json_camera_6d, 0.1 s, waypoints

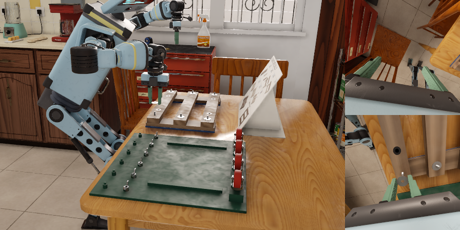R -75 -59 1583, -2 94 33, 98 8 -16, 29. L 25 -460 2280, -1 94 33, 2 33 -94, 110. Base. Camera 1338, 2 -94 -33
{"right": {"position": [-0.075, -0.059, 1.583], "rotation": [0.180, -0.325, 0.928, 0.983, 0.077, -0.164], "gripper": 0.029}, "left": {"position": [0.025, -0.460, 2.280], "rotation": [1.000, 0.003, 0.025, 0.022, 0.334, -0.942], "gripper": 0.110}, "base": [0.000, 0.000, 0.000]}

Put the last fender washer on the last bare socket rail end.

{"right": {"position": [-0.075, -0.038, 1.590], "rotation": [0.186, -0.326, 0.927, 0.982, 0.073, -0.172], "gripper": 0.023}, "left": {"position": [0.025, -0.460, 2.279], "rotation": [1.000, 0.008, 0.027, 0.023, 0.331, -0.943], "gripper": 0.110}, "base": [0.001, 0.000, 0.000]}
